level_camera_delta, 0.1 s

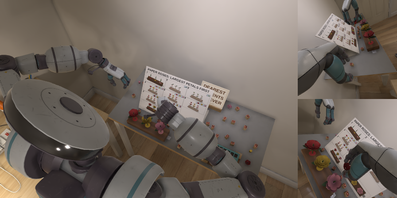R 0 1044 615, 1 100 3, 1 -3 100, 30, tips 22 33 153, 34 82 154, 9 85 154. L -270 1061 853, 0 100 0, -98 0 20, 50, tips 21 -23 153, 34 -94 154, 9 -93 155. Base. Camera 1200, -6 82 57, 100 8 0

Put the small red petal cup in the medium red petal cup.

R439497516500483501499t500501501i500500500m500500500 L500500500500500500499t500501500m500500500 B500500500
